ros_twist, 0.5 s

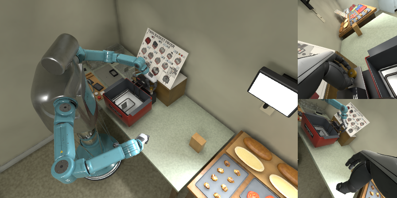R 401 -419 1133, 0 0 -100, 64 76 0, 58, tips 15 10 124, 21 84 125, 4 83 125. L 571 121 991, 0 0 -100, -82 58 0, 11, tips 14 -29 123, 22 -69 125, 5 -41 119. Base. Camera 363 -886 2139, 11 61 -78, 98 -19 -1

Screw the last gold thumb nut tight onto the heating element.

right_twist: {linear: {x: 0.000, y: 0.000, z: 0.000}, angular: {x: 0.00, y: 0.00, z: 0.00}}
right_gripper: {position: 0.059}
right_thumb: {thumb_x: 0.000, thumb_y: 0.000, thumb_z: 0.000}
right_index: {index_x: 0.000, index_y: 0.000, index_z: 0.000}
right_middle: {middle_x: 0.000, middle_y: 0.000, middle_z: 0.000}
left_twist: {linear: {x: -0.001, y: 0.000, z: 0.001}, angular: {x: -0.01, y: 0.00, z: 0.26}}
left_gripper: {position: 0.037}
left_thumb: {thumb_x: 0.001, thumb_y: 0.012, thumb_z: 0.005}
left_index: {index_x: -0.002, index_y: -0.007, index_z: 0.000}
left_middle: {middle_x: 0.000, middle_y: -0.077, middle_z: 0.009}
cmd_vel: {linear: {x: 0.000, y: 0.000}, angular: {z: 0.000}}
